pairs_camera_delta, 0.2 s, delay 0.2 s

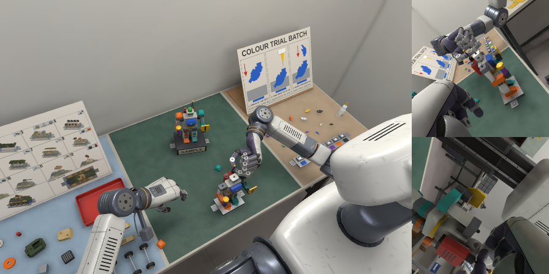R 87 107 907, -84 47 -26, 54 72 -44, 0, tips 18 40 106, 19 53 107, 7 45 63, -10 43 56, -22 42 51. L -94 206 859, 16 48 86, -80 57 -17, 25, tips 14 -19 124, 15 -75 125, 6 -43 74, -10 -40 66, -21 -39 59. Base. Camera 960, 5 -61 -79

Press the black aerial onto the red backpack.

R: position x=+0 y=+6 z=+7 rotation rx=-0.1 ry=+0.1 rz=-0.1 grip=+1 thumb thumb_x=+2 thumb_y=+10 thumb_z=-5 index index_x=+3 index_y=-11 index_z=-8 middle middle_x=+0 middle_y=+0 middle_z=+1 ring ring_x=+0 ring_y=-1 ring_z=+1 little little_x=+1 little_y=+0 little_z=+1 | L: position x=+0 y=+0 z=+0 grip=-1 thumb thumb_x=+0 thumb_y=+0 thumb_z=+0 index index_x=+0 index_y=+0 index_z=+0 middle middle_x=+0 middle_y=+0 middle_z=+0 ring ring_x=+0 ring_y=+0 ring_z=+0 little little_x=+0 little_y=+0 little_z=+0 | base forward=+0 left=+0 turn_left=+0.0
